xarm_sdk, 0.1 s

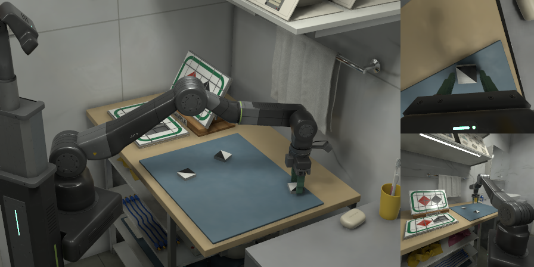R 385 -671 31, 0 0 -100, -85 -52 0, 58. Base. Camera -1330 -1089 1215, 79 36 -50, 42 -91 2
arm.set_servo_cartesian([385.2, -671.4, 31.2, -179.9, 0.2, -58.4])
arm.set_gripper_position(450)
base.move(0.0, 0.0, 0.0)

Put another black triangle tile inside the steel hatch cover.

arm.set_servo_cartesian([385.4, -671.3, 27.5, -179.9, 0.1, -58.4])
